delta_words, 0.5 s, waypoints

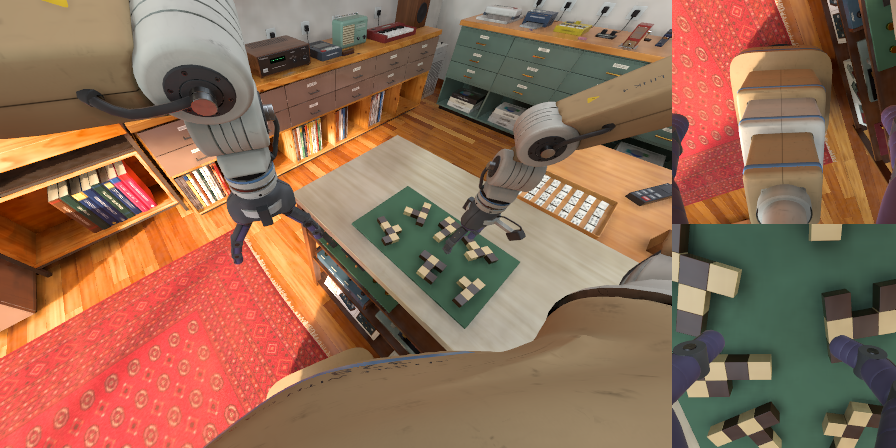R 318 497 320, 0 100 -1, -87 0 -50, 71, tips 0 -49 146, 0 39 147. L -108 346 221, 0 100 0, 93 0 36, 126, tips 0 75 146, 0 -74 147. Base. Camera 581, -1 79 61, 100 1 0

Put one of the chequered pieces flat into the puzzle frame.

R right 15 down 24 near 79 ccw 3 close 31t500519500i500486500 L near 1 tipaway 0 B500500500
